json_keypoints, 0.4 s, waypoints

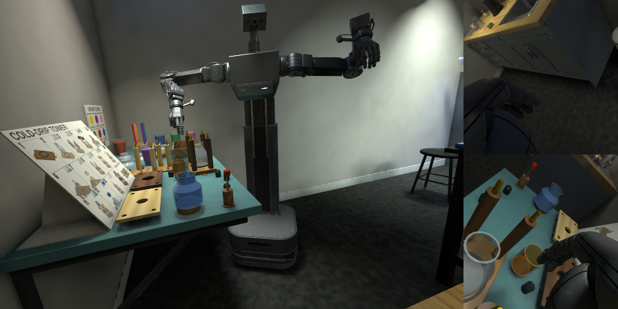R 401 -321 921, 0 1 -100, 93 36 0, 73, tips 12 -4 105, 20 82 106, 5 82 106, -8 34 55, -18 33 50. L 354 444 1129, 0 0 -100, -100 0 0, 81, tips 13 10 103, 18 -89 104, 3 -90 105, -11 -90 102, -24 -88 86. Base. Camera 1310 140 1032, -94 -23 -24, -22 97 -7
{"right": {"points": [401.2, -322.0, 1041.2, 357.7, -337.8, 921.0, 444.9, -304.2, 921.4], "thumb": [12.1, -3.7, 104.8], "index": [20.1, 82.3, 105.8], "middle": [5.3, 82.3, 105.5], "ring": [-8.4, 33.9, 55.4], "little": [-17.6, 33.3, 49.6]}, "left": {"points": [353.9, 444.5, 1249.1, 303.4, 444.4, 1129.2, 404.0, 444.3, 1129.0], "thumb": [12.6, 10.4, 103.3], "index": [17.7, -89.1, 104.2], "middle": [3.4, -89.5, 105.2], "ring": [-10.5, -90.1, 102.1], "little": [-23.7, -87.9, 85.7]}, "base": [0.0, 0.0, 0.000]}

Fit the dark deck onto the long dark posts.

{"right": {"points": [485.5, -343.7, 1018.7, 439.9, -334.8, 898.5, 532.5, -352.7, 899.0], "thumb": [12.1, -3.9, 104.7], "index": [20.0, 82.5, 105.7], "middle": [5.2, 82.4, 105.5], "ring": [-8.5, 34.0, 54.5], "little": [-18.2, 33.3, 49.0]}, "left": {"points": [353.9, 444.5, 1249.0, 303.4, 444.5, 1129.0, 404.0, 444.3, 1128.9]}}
